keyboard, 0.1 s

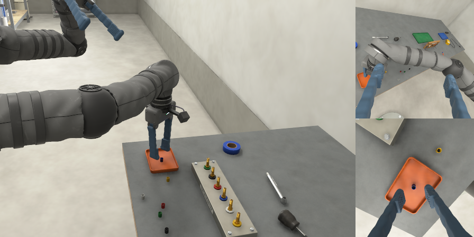R -29 572 849, 0 100 0, -55 0 -83, 42. L -185 195 831, 63 53 -57, -43 -37 -82, 124. Camera 1469, 2 47 88, 100 -5 0

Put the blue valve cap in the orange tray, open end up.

R> a6 r19 s6 i2 l1 z38
